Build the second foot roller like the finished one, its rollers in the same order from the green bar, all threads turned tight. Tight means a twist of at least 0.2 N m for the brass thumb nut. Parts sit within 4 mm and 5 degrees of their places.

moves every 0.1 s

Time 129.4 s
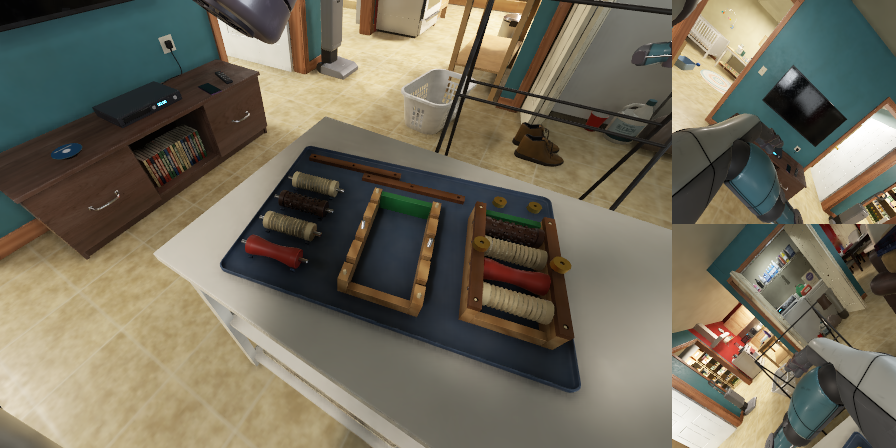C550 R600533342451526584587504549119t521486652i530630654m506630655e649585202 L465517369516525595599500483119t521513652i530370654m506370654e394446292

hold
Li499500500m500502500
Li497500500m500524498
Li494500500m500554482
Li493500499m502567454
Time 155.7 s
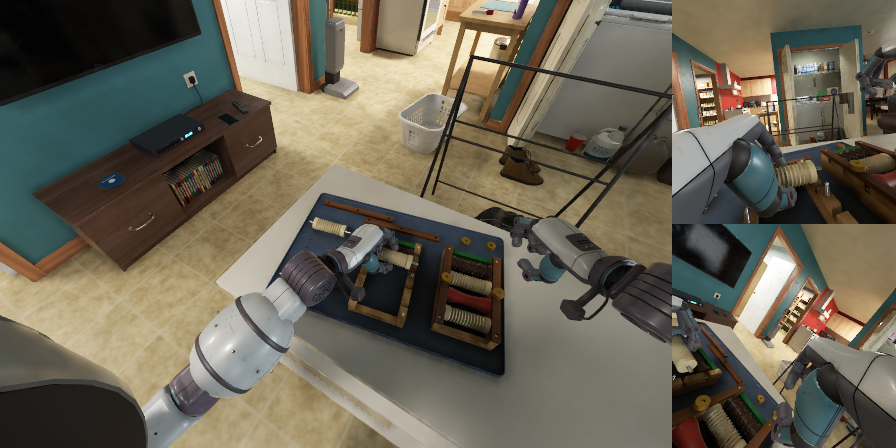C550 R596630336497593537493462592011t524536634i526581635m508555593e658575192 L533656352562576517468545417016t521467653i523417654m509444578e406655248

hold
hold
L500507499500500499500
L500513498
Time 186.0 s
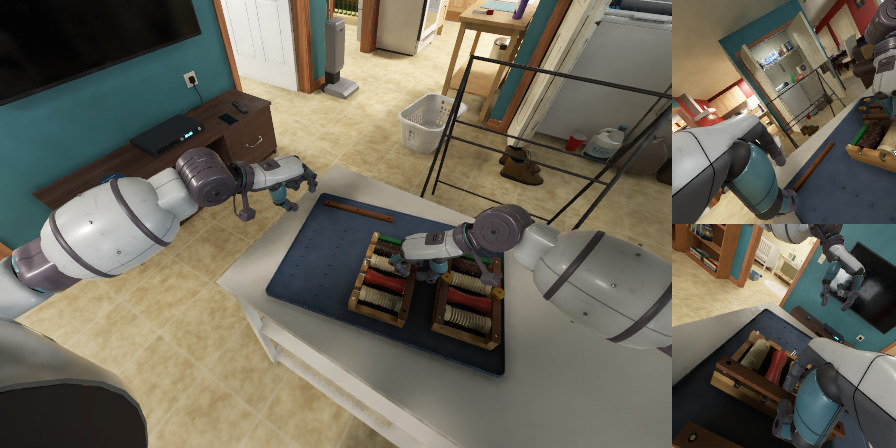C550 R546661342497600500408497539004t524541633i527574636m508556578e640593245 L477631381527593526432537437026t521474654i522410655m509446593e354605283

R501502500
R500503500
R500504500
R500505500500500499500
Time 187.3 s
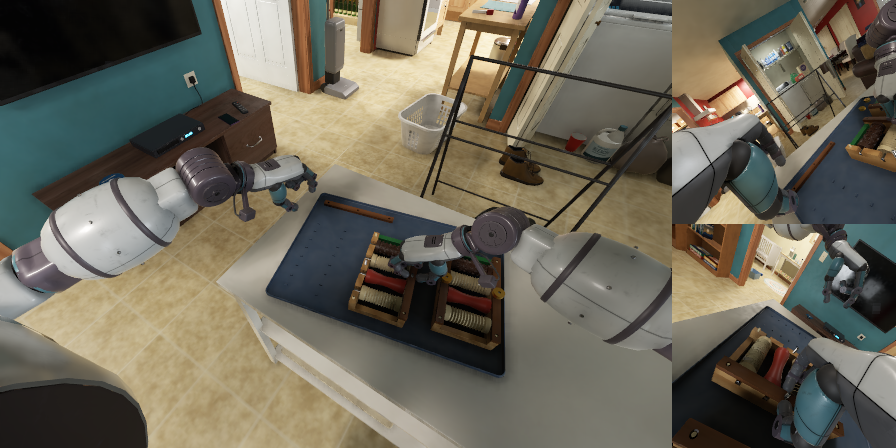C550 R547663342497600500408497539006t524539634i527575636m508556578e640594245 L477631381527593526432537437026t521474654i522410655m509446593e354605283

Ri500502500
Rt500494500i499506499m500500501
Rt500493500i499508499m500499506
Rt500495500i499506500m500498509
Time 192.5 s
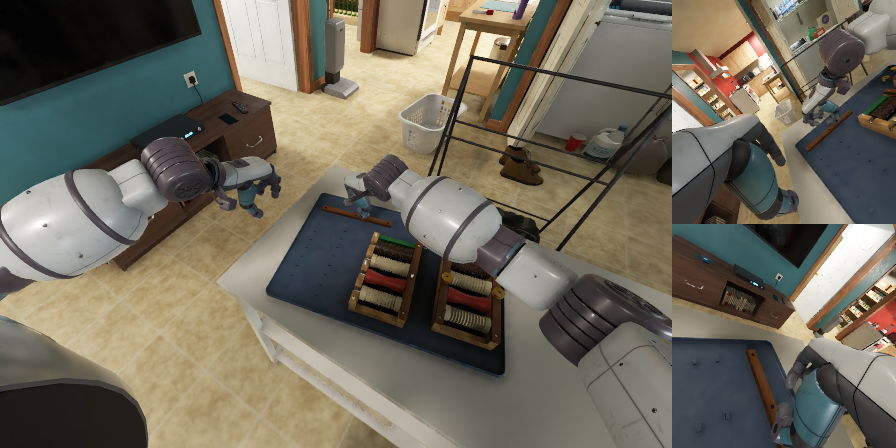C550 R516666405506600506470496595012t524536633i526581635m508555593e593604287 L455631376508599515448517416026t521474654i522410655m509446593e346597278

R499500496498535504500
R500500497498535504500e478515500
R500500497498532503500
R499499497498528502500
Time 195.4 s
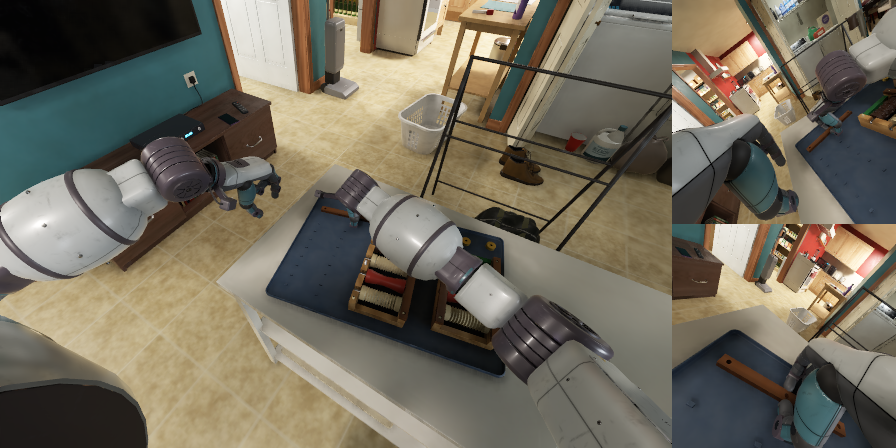C550 R516675402500600499533501594005t524540632i527575634m509555590e579616285 L455630376508599515448517416026t521474654i522410655m509446593e346597278

R500489500t501505499i501496499m500500496
R500480501i500496499m500500496 L500500500
R500473500m500500496
R500465500i500495499m500500496e508488506
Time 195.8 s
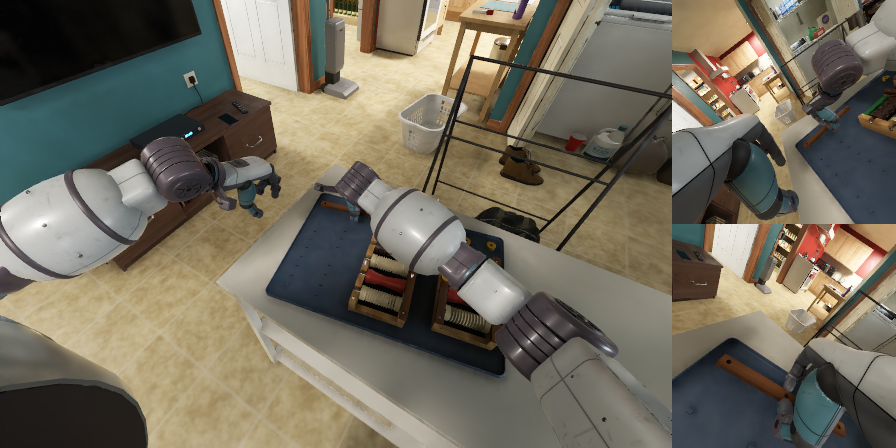C550 R516668402500600500533500594004t525541632i527574635m509555585e580614286 L455630376508599515448517416026t521474654i522410655m509446593e346597278

R500462499500499500500t500505498m500500496e510486507
R500463494500494500500m500500496e515487503
R501471486500488500500e522491496
R502484479500482500500i501495498m500501497e529496489
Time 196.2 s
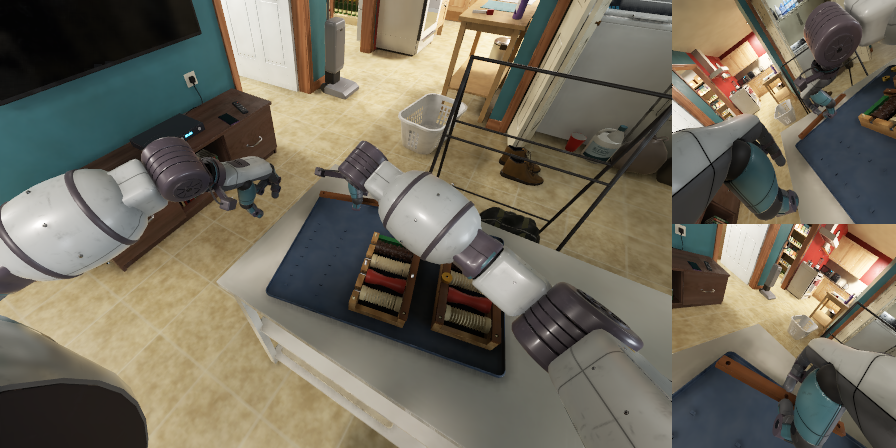C550 R517653399500600500526500597003t524541632i527574635m509555580e587610287 L456631376508598515448517416026t521474654i522410655m509446593e346597278

R502494474499477500500e533498484
R502500472499475500500e534499481
R502500472500474501500e533496481
R501501471499474501500e532495482
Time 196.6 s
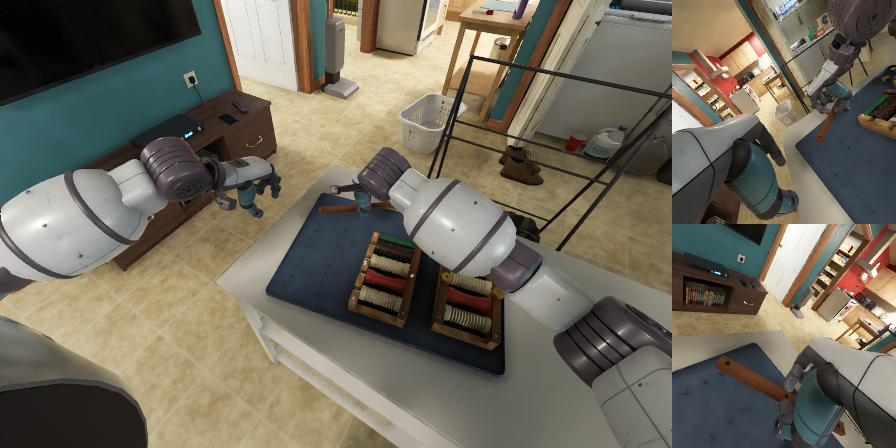C550 R517652388500600501492499600004t524541632i527574635m509556579e600609280 L455631376508598515448517416026t521474654i522410655m509446593e346597278

R502501471499474501500e530493484
R502501472499474500500e528492485
R502500472500475501500e526490486
R501500472499475501500
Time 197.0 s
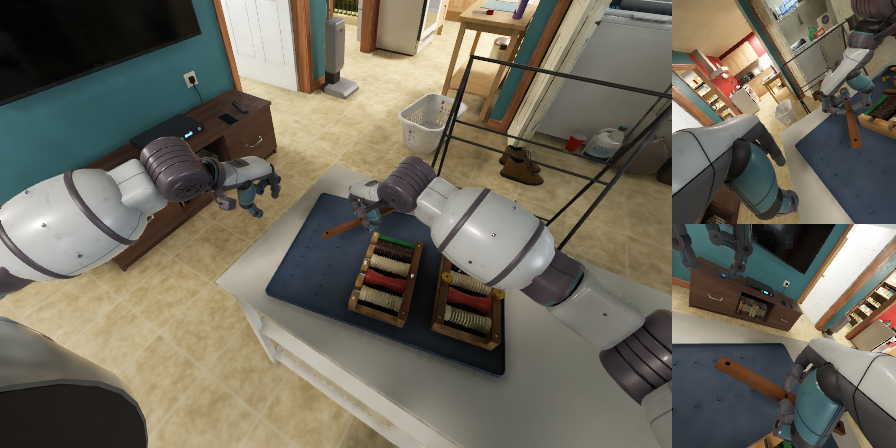C550 R518651377501600501456499590004t524541632i527574635m509556578e611605273 L455630376508598515448517416026t521474654i522410655m509446593e346596278

R502501471499474501500
R502501472499474501500
R502501472499474501500
R501501472499474500500
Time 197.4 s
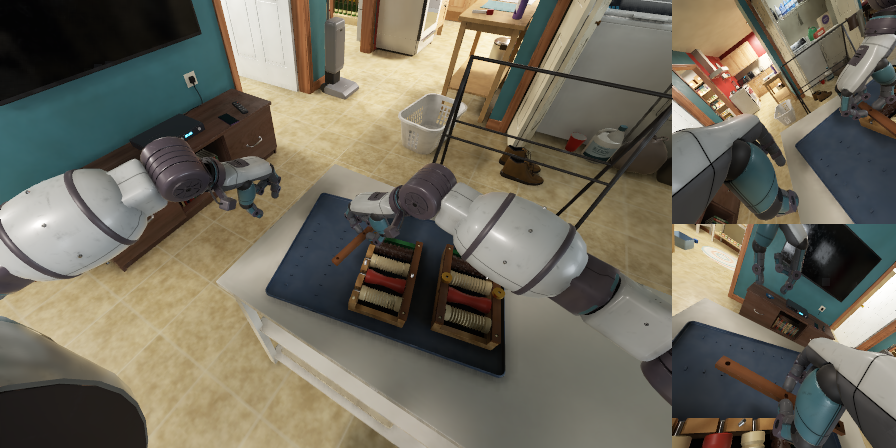C550 R518651365500600501427499568004t524541632i527574635m509556578e619601269 L455630376508599515448517416026t521474654i522410655m509446593e346597278

R501501472499475500500
R501502475499477500500
R502504478499480500500
R501510486499487501500
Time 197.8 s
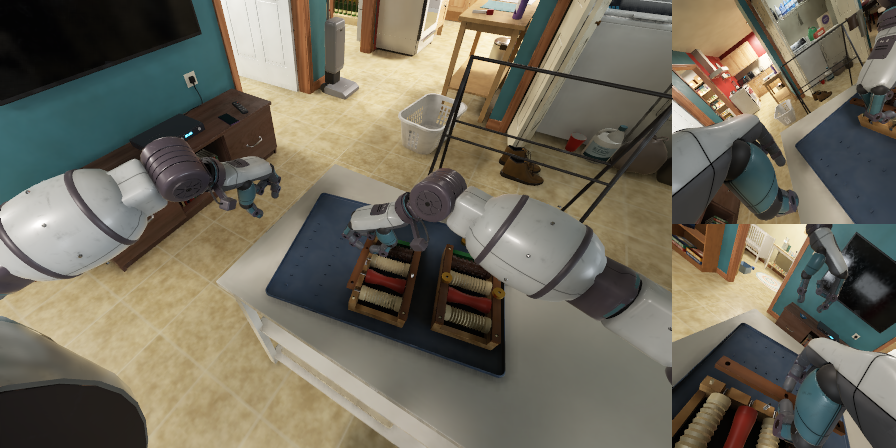C550 R519652354500600501409500541004t524541632i527574635m509556578e623598267 L455630376508599515448517416026t521474654i522410655m509446593e346597278

R500515493499493501500
R500512498
R500505500
hold
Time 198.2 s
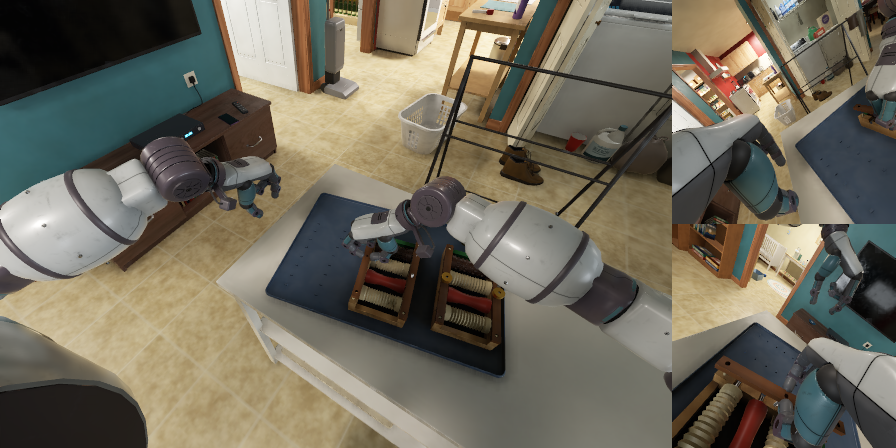C550 R519656352499600501406499535004t524541632i527574635m509556578e623600266 L455630376508599515448517416026t521474654i522410655m509446593e346597278

hold
R500502500499502500500
R499503501498503500500
R499504501498503500500
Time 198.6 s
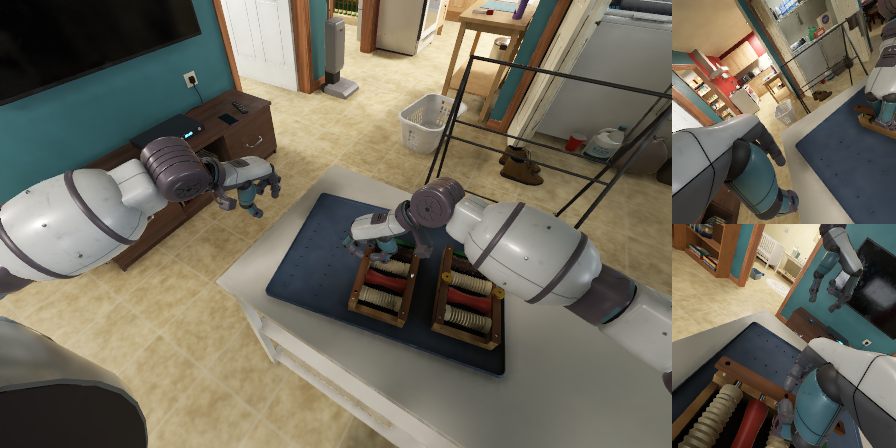C550 R518657352499600499407500537004t524541632i527574635m509556578e623600266 L455630376508599515448517416026t521474654i522410655m509446593e346597278

R499503501499503501500
Rt502505499i501494497
R501501500
hold
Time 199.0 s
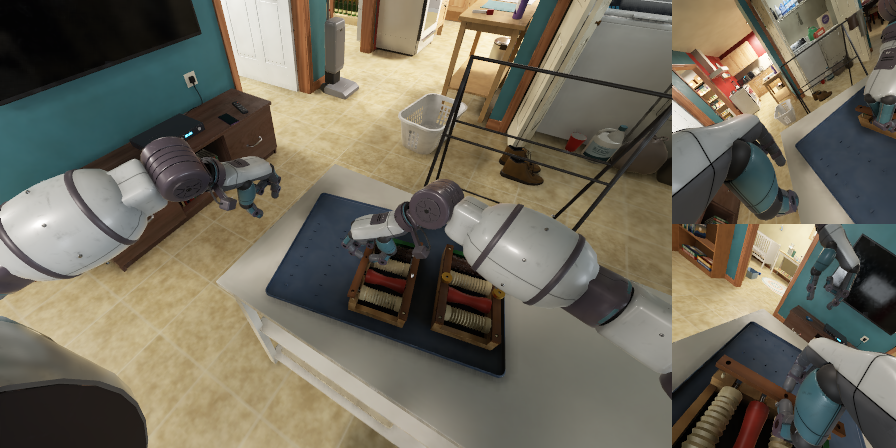C550 R518658353499600498408499540004t525540633i527574635m509556578e622601265 L455630376508599515448517416026t521474654i522410655m509446593e346597278

hold
R500500500500498500500e500496503
R500500501500496500500
hold
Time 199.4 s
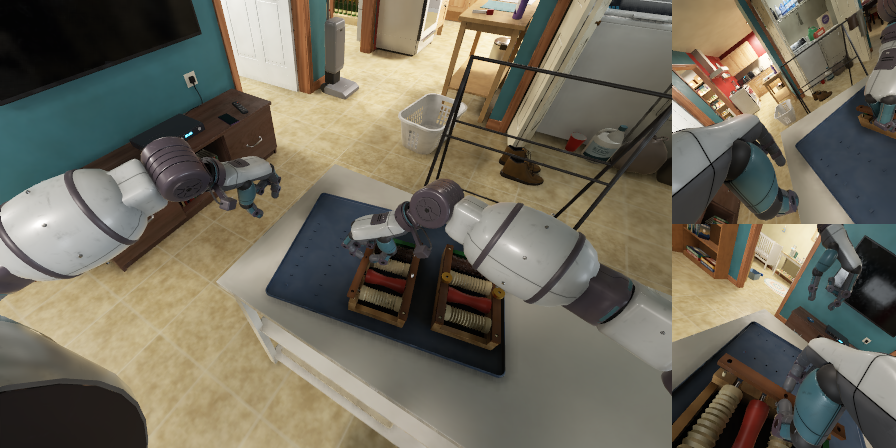C550 R518658353499600498407499537004t525540633i527574635m509556578e622600266 L455630376508599515448517416026t521474654i522410655m509446593e346597278

R500501500
R500502499
R500504500
R500506500
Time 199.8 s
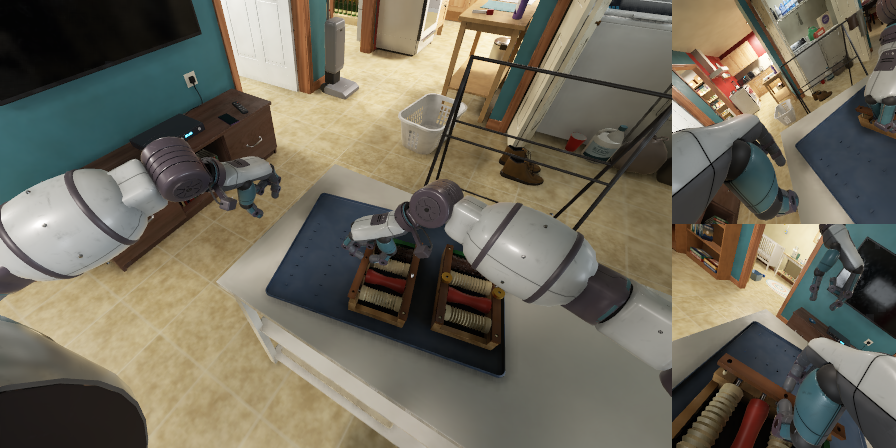C550 R518659353499600498407499536004t525540633i527574635m509556578e622600266 L455630376508599515448517416026t521474654i522410655m509446593e346597278

R500506500
R500506500
R500506500
R500505500
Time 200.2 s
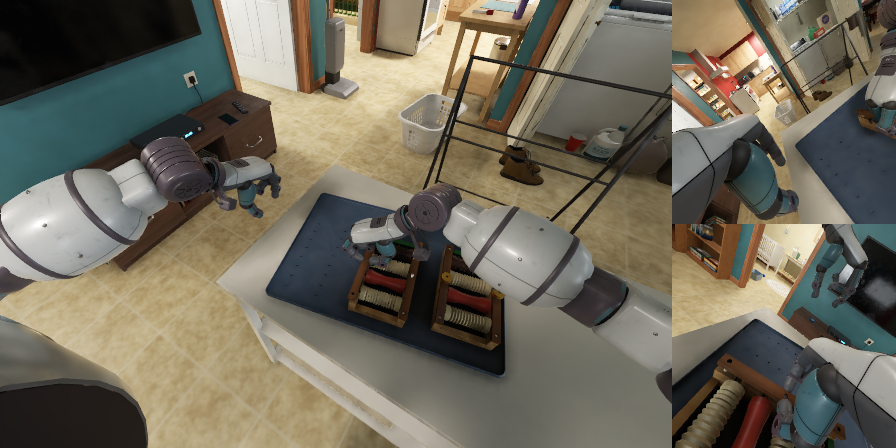C550 R518661353499600498407499536004t525540633i527574635m509556578e622602266 L455630376508599515448517416026t521474654i522410655m509446593e346597278

R500505500
R500504500
R501505500
hold
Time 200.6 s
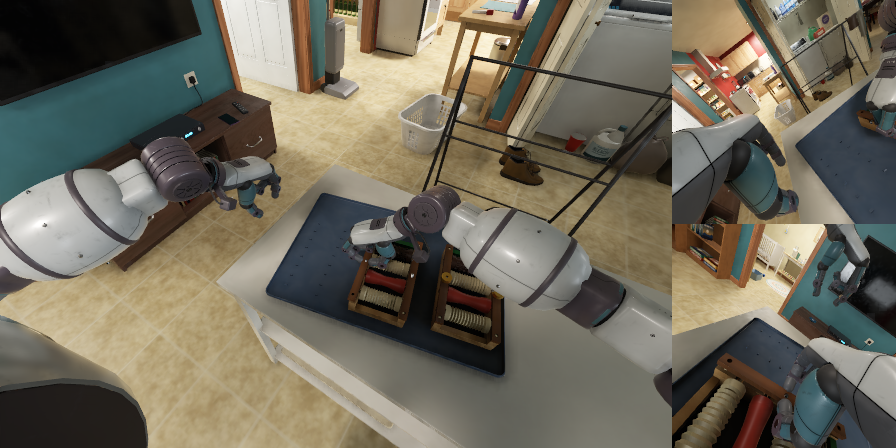C550 R518663353499600498407499536004t525540633i527574635m509556578e621602266 L455630376508599515448517416026t521474654i522410655m509446593e346597278

hold
hold
R500501500
hold
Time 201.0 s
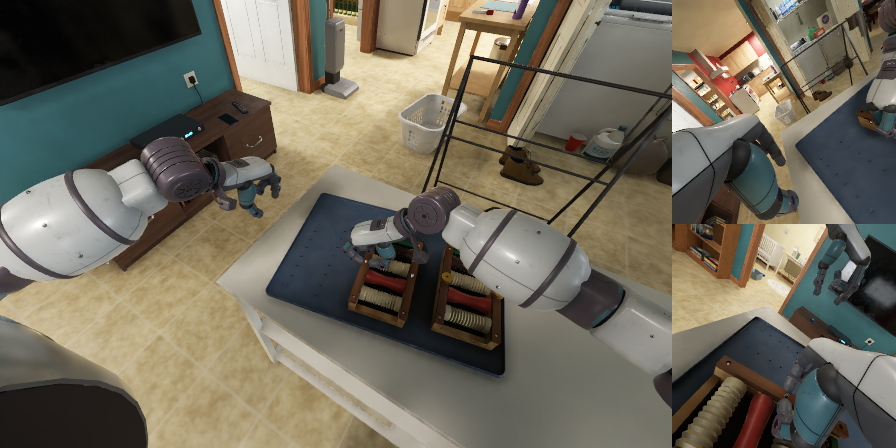C550 R519663353499600498407499537004t525540633i527574635m509556578e621602265 L455630376508599515448517416026t521474654i522410655m509446593e346597278

R500498500
R500496500
R500494500
R500494500
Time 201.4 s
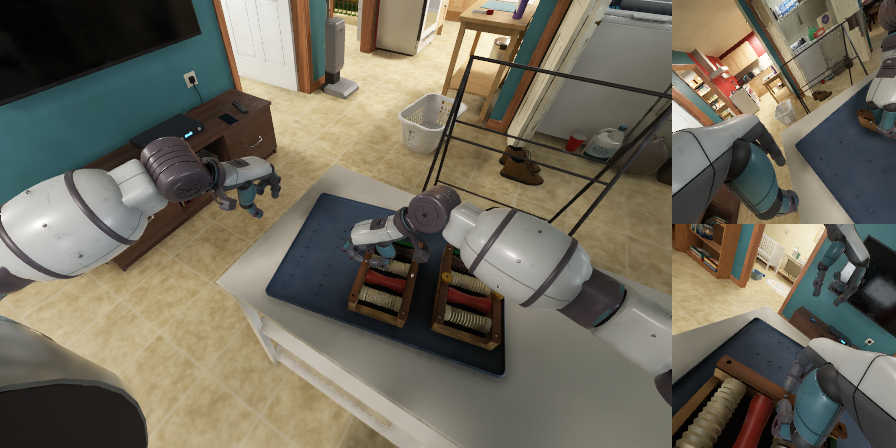C550 R518662353499600498407499537004t525540633i527574635m509556578e621602265 L455630376508599515448517416026t521474654i522410655m509446593e346597278

R500495500
hold
hold
hold
R500500501499499501500
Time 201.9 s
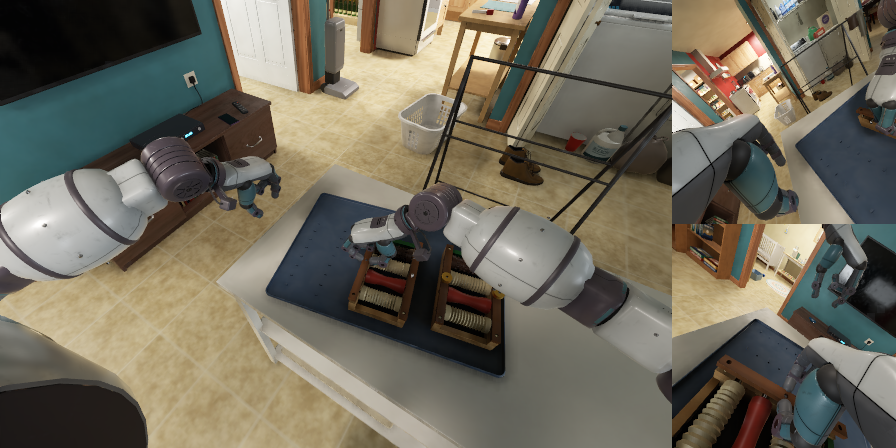C550 R519661353499600498407499537004t525540633i527574635m509556578e622602266 L455630376508599515448517416026t521474654i522410655m509446593e346597278

R499501501499499502500
hold
hold
R500501500
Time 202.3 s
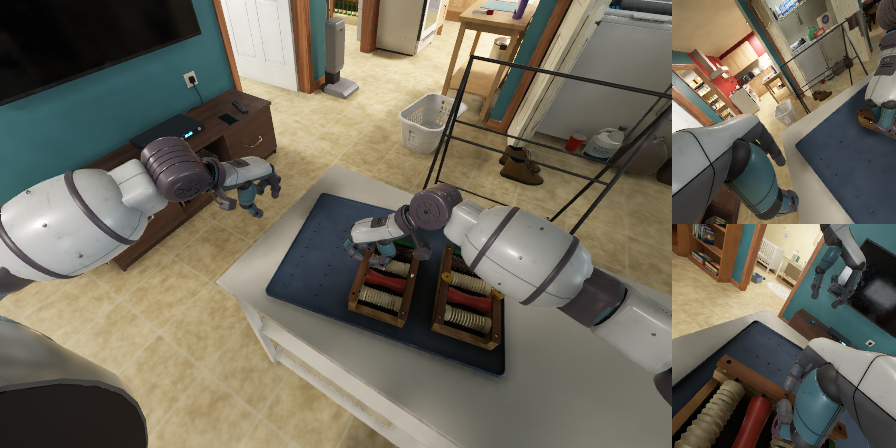C550 R518661353497600497407498536004t525540633i527574635m509556578e621602266 L455630376508599515448517416026t521474654i522410655m509446593e346597278

R500503500
R500504500t500506498i501495498
R500505500
R500505500
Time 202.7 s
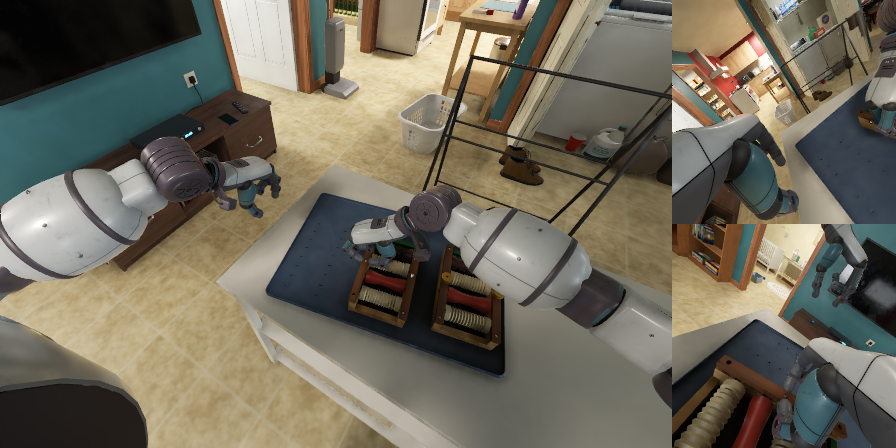C550 R518663353497600497407498536004t525540633i527574635m509556578e621603265 L455630376508599515448517416026t521474654i522410655m509446593e346597278

R500504500
R500502500
hold
hold
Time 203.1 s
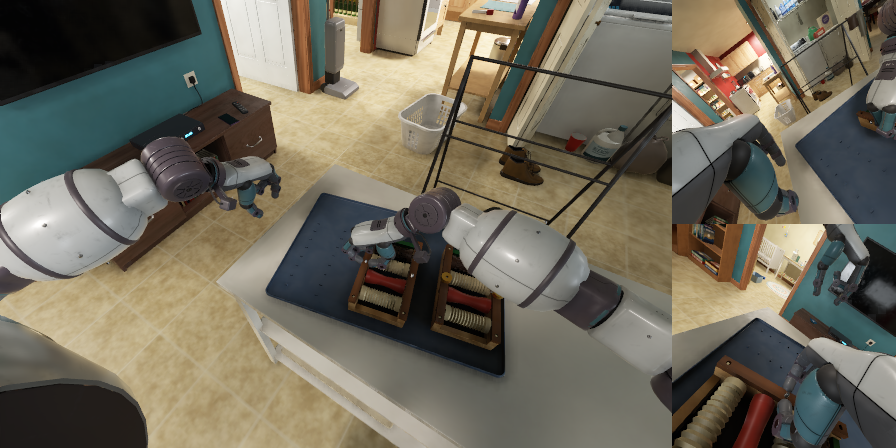C550 R518664353497600497407498536004t525540633i527574635m509556578e621603265 L455630376508599515448517416026t521474654i522410655m509446593e346597278

hold
Rt500503499i500497499
Rt500499500i500499500
Ri500501500
hold
Rt500499500i500501500
Ri500501500
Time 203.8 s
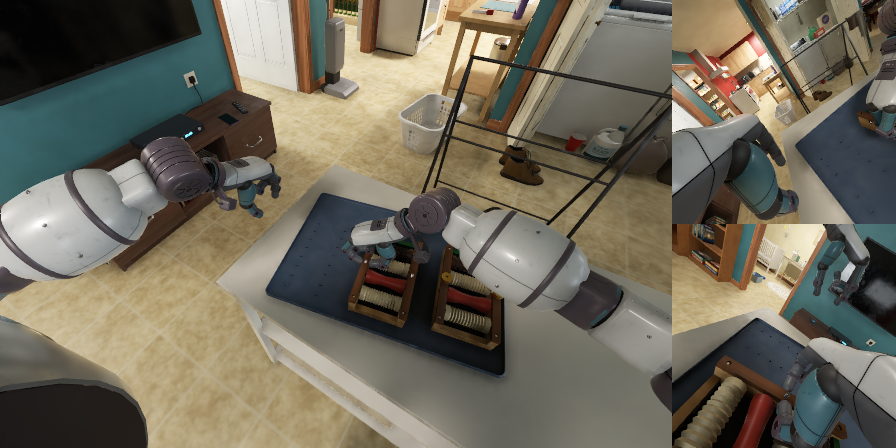C550 R518664353497600497407498536007t525538634i527575636m509556578e621603265 L455630376508599515448517416026t521474654i522410655m509446593e346597278

Rt500495500i499506499m500500501
Rt500494500i499508500m500499506
Rt500496500i499506500m500498509
Rm500498509
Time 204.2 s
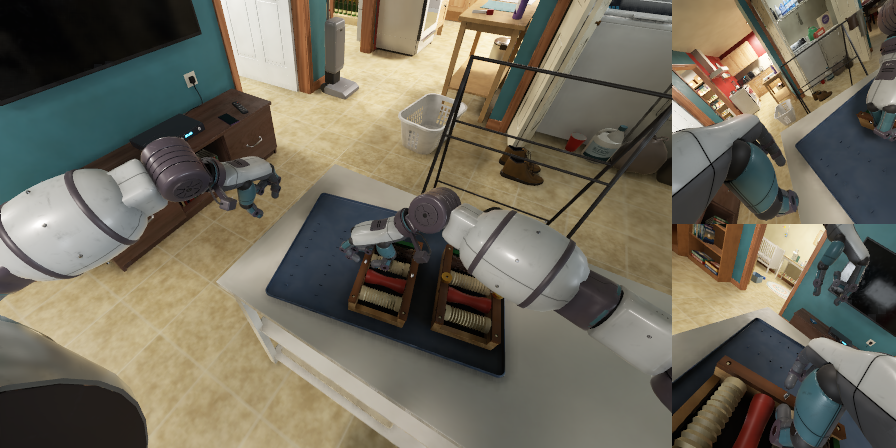C550 R518664353497600497407498536015t525533634i526582635m509554585e621603265 L455630376508599515448517416026t521474654i522410655m509446593e346597278

R500494500m500500507
R500482500m500501506
R500469501e506484506
R500461501
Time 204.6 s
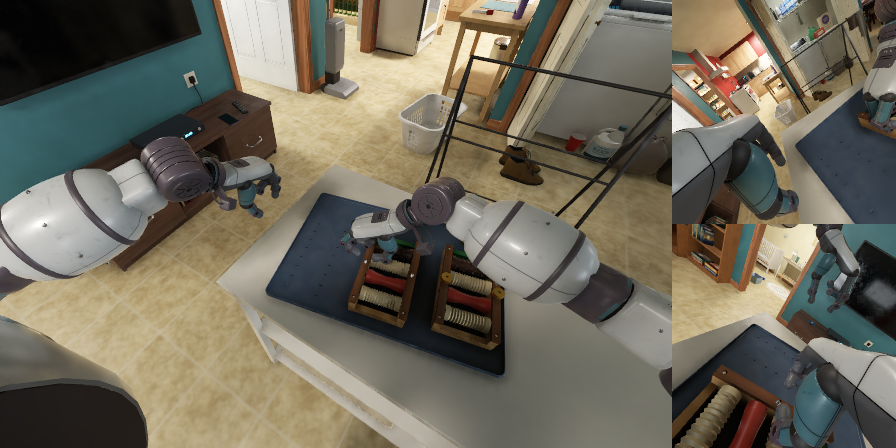C550 R518655353497600498407498536015t525533634i526583635m509554592e622600266 L455630376508599515448517416026t521474654i522410655m509446593e346597278

R499462500
R499470500
R500481500
R500491501
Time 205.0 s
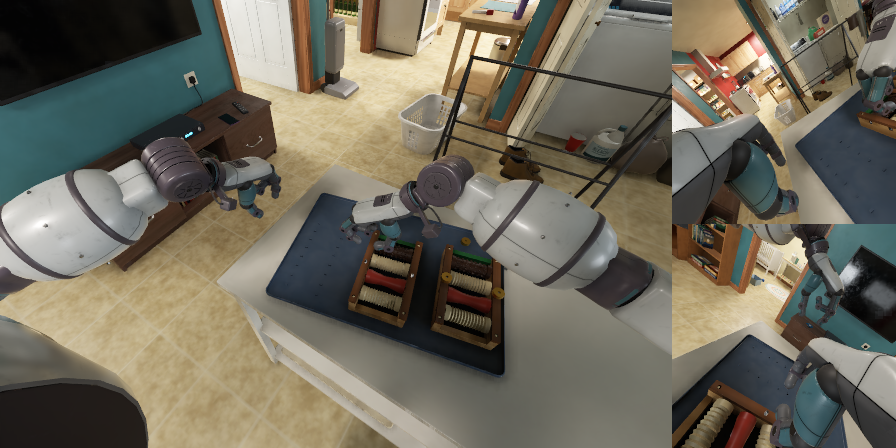C550 R518644353497600498407498536015t525533634i526583635m509555593e624595268 L455631376508599515448517416026t521474654i522410655m509446593e346597278

hold
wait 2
Lt500501500i500498500m500500501
Lt500509501i501489502m499499511
Lt500523502i505475502m498482542
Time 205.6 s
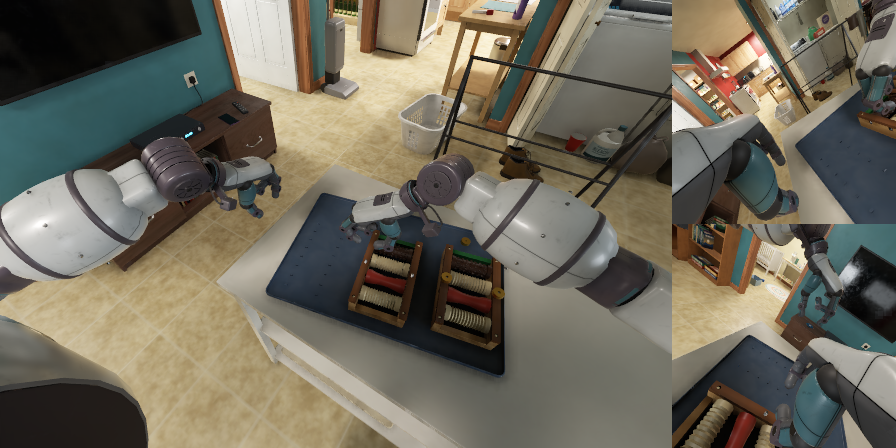C550 R518644353497600497407498536015t525533634i526583635m509555593e624595269 L455631376508599515448517416029t521476654i522407655m508446595e346597278

Lt500530500i508471500m499455556
Lt500531497i506473497m499430548
Li508483497m502447522
Lm502468503
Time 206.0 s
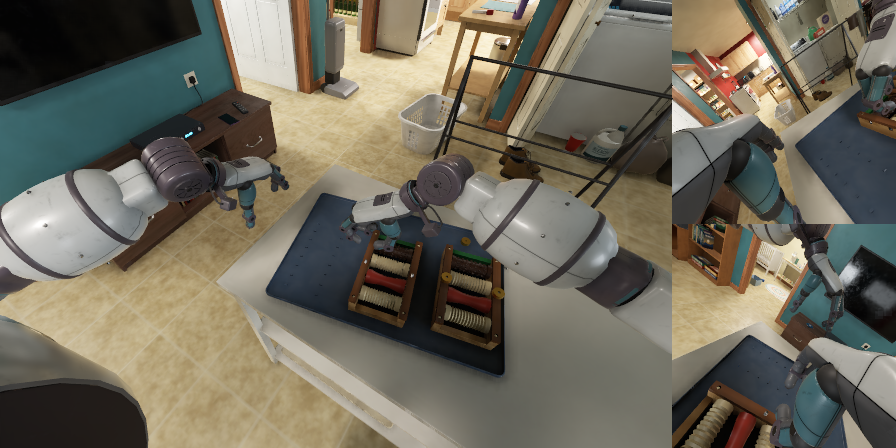C550 R518644353497600497407498536015t525533634i526583635m509555593e624595269 L455631376508599515448517416111t521510653i530373654m507384656e346597278

Lm502485499
hold
hold
hold
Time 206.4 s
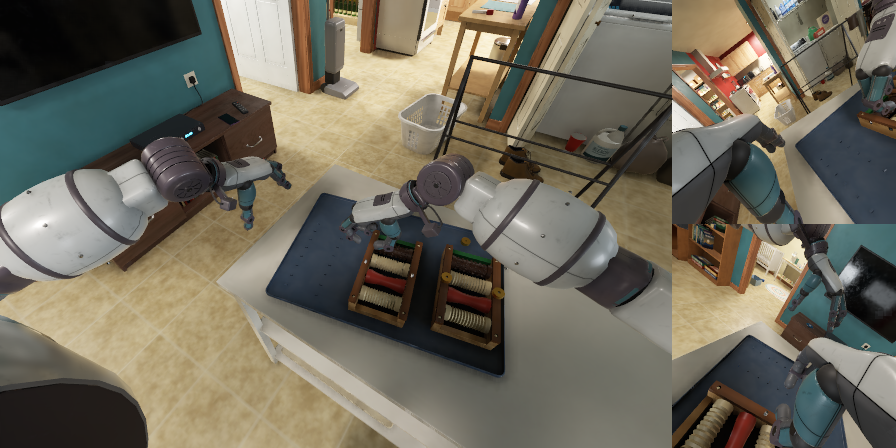C550 R518644353497600497407498536015t525533634i526583635m509555593e624595269 L455631376508599515448517416119t521514652i534371654m509370655e346597278

Rt500498503i500504505m500500503
Rt500488513i500516515m499503521
Rt501470519i501534519m498527549
Rt499461515i507536513m499553554
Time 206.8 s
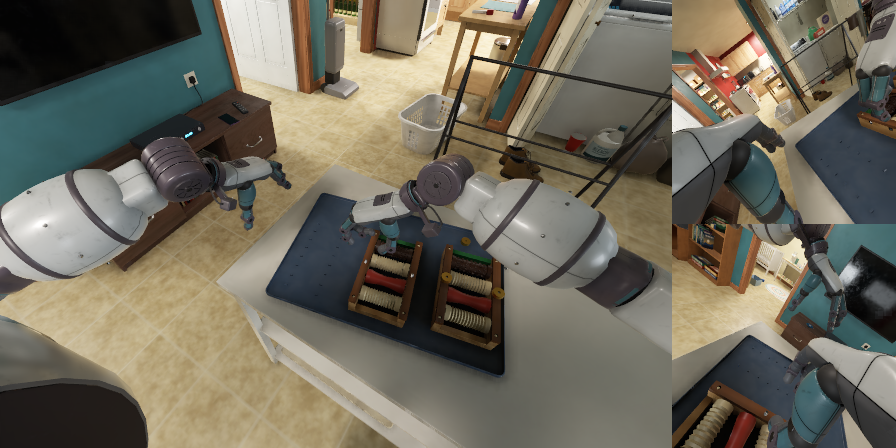C550 R518644353497600497407498536052t525514650i525608654m507565629e624595269 L455631376508599515448517416119t521514652i534371654m509370655e346597278

Rt499468507i508526504m501565540
Rt497482500m502545517
Rt497492499i503507499m502526502
Rt498496499m501513499
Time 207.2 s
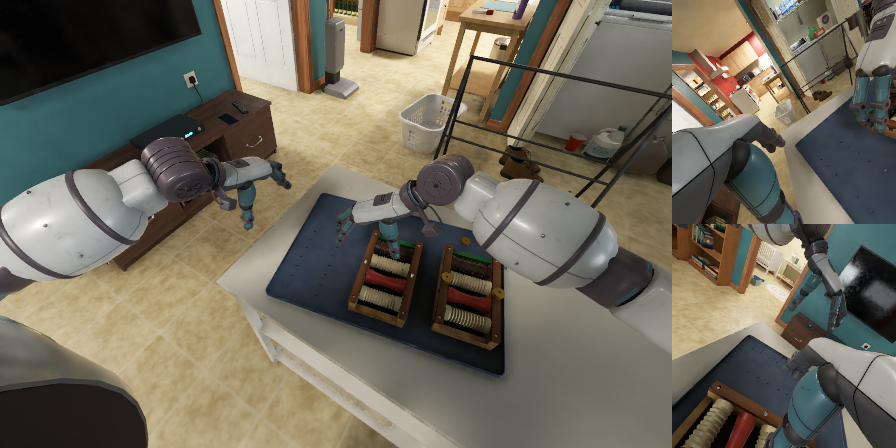C550 R518644353497600497407498536118t522488652i533629654m509624655e624595269 L455631376508599515448517416119t521514652i534371654m509370655e346597278

hold
R501500500t500502501i500499501m500499500 L501500500t500495502i500502501m500501500
R509500502500502500500t500506501i500496500m500493499 L508502497498500498500t500491502i500505501m500505500
R520501504500504500500t500509501i500493500m500489500 L518504493496500495500t500489501i500508500m500508500
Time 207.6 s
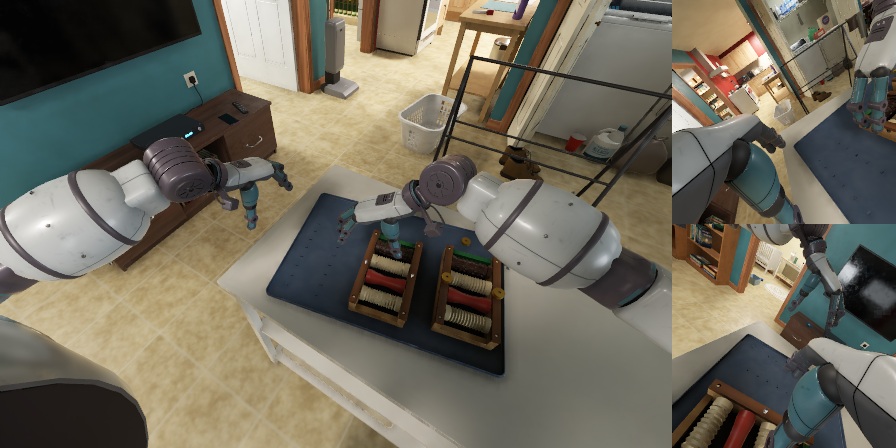C550 R521644354497600497407498537114t522490653i533625655m509624654e625595268 L458631375510599513449517416114t521508653i534375655m509372655e347598278

R534501507500508499500t500511501i500491500m500489500 L529507489494500492500t500488501i500510500m500510500
R546501509500511499500t500511500i500490500m500489500e521492481 L536509487493501490500i500510499m500511500
R552500511500513499500i500489500m500489500e522490478 L540510485492501489500t500495500i500509500m500511500
R554501511500513499500i500489500m500489500e521492477 L540510485492500488500i500504500m500505500
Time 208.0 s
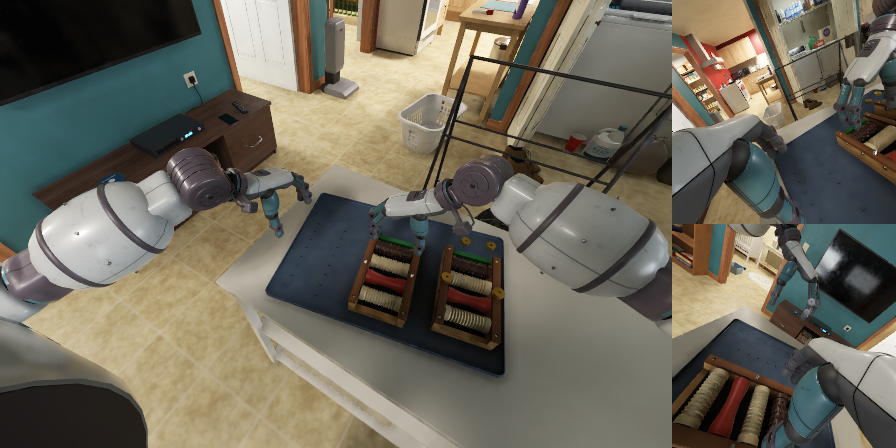C550 R539644358498600498414499552088t522503654i533612655m509610654e632592260 L473635369524597503451515414090t521497655i534388655m509386655e353607280

R553501511500513499500t500501498i500489500m500489500e518493478 L540509485492500488500t500500498i500503500m500505500
R552502510500513499500t500504500i500489500m500489500e517493479 L539511485492500488500t500500499m500503500
R552500511500513499500t500508500i500489500m500489500e515492480 L540510485492500488500t500497500
R553501511500513499500t500510500i500489500m500489500e514492481 L540510485492500488500t500498500i500501500
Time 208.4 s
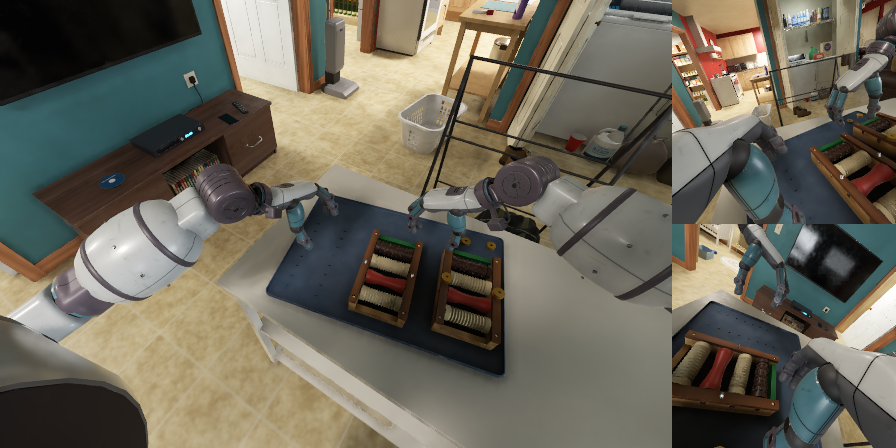C550 R561645362498600497425500567069t522508653i533598655m509596654e639589252 L491639362540591492453513413086t521496653i534390655m509389655e364620279

R553502511500513499500t500511500i500489500m500488500 L540511485492500488500t500500499
R554501511500513499500t500512500i500489500m500489500 L540511485492500489500t501500500
R553501511501513499500t500511500i500494500m500495500 L540511485492500489500t500494500i500503500m500504499
R553500511501513498500t500511500i500495500m500497500 L540511485492500488500t500498500i500499500m500501500
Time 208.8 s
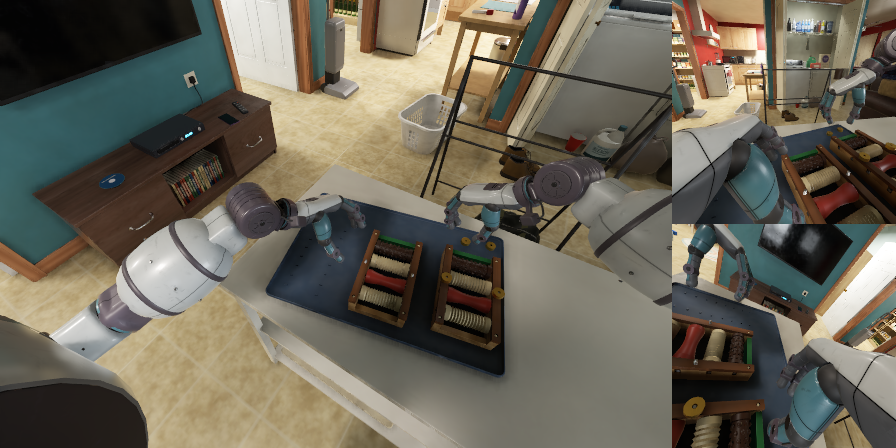C550 R584645366499600498439501580044t522521653i533587655m509585654e644587245 L508643355554582482455510411082t522494653i534391655m509391654e376631277

R552502510500513498500t500511500i500496500 L534515487493500489500i500499500
R552502511500513499500t499500500i500499500e507492491 L527520489495500492500
R547509510500512499500t500503499i500497499m500497499 L515522494497500495500m500499500
R541517508500510499500t500501500i500499500m500499500 L506521498
